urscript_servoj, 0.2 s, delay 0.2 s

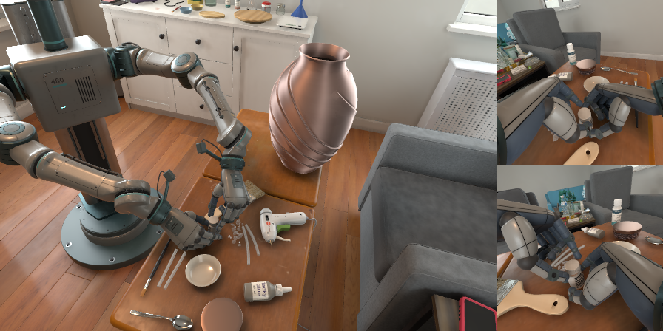R joints 85 3 82 39 -68 -28 54, 757 123 16, 4 73 -68, 100 -5 0, 18, tips 15 22 121, 15 73 123, 7 36 87, -9 32 78, -18 33 69. L joints 102 26 61 45 -24 -48 15, 759 132 56, -6 -48 -87, -99 14 -1, 17, tips 15 -22 122, 15 -72 123, 6 -36 87, -9 -31 78, -18 -33 70. Torso joints 526. Camera 1169 -124 661, -57 49 -65, 62 78 5
servoj([1.4816, 0.0491, 1.4287, 0.6747, -1.1943, -0.4908, 0.9506]) # right
rq_move(206) # right
set_thumb([0.015, 0.022, 0.121]) # right
set_index([0.015, 0.073, 0.123]) # right
set_middle([0.007, 0.036, 0.087]) # right
set_ring([-0.009, 0.032, 0.078]) # right
set_little([-0.018, 0.033, 0.069]) # right
servoj([1.7718, 0.4526, 1.0575, 0.7924, -0.4243, -0.8371, 0.2531]) # left
rq_move(209) # left
set_thumb([0.015, -0.022, 0.122]) # left
set_index([0.015, -0.072, 0.123]) # left
set_middle([0.006, -0.036, 0.087]) # left
set_ring([-0.009, -0.031, 0.078]) # left
set_little([-0.018, -0.033, 0.070]) # left
set_torso([0.526])

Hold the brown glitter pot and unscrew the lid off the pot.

servoj([1.4742, 0.0447, 1.4466, 0.6613, -1.1785, -0.5019, 0.9179]) # right
set_middle([0.006, 0.036, 0.087]) # right
set_little([-0.018, 0.033, 0.070]) # right
servoj([1.7431, 0.4357, 1.0954, 0.7378, -0.3888, -0.8901, 0.1969]) # left
